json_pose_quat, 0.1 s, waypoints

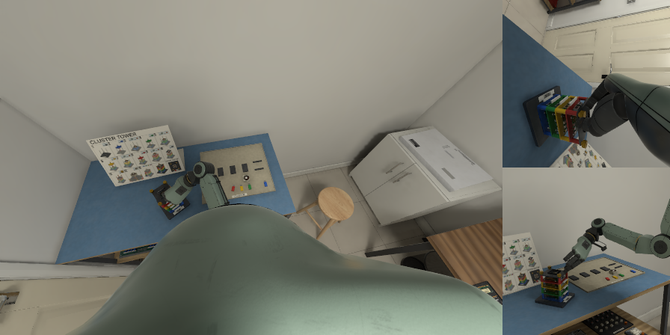R 502 303 156, 46 55 -69, -77 64 0, 3, tips 20 40 148, 21 71 150, 8 52 89, -14 48 79. Base. Camera 97 -14 941, 52 -11 -85, -20 -98 0
{"arm": {"position": [0.502, 0.303, 0.156], "rotation": [0.355, -0.391, 0.833, 0.166], "gripper": 0.003, "thumb": [0.020, 0.040, 0.148], "index": [0.021, 0.071, 0.150], "middle": [0.008, 0.052, 0.089], "ring": [-0.014, 0.048, 0.079]}, "base": [0.000, 0.000, 0.000]}

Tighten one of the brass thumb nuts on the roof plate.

{"arm": {"position": [0.502, 0.304, 0.156], "rotation": [0.370, -0.312, 0.865, 0.129], "gripper": 0.000, "thumb": [0.022, 0.068, 0.137], "index": [0.027, 0.041, 0.137], "middle": [0.008, 0.052, 0.081], "ring": [-0.014, 0.049, 0.074]}, "base": [0.000, 0.000, 0.001]}
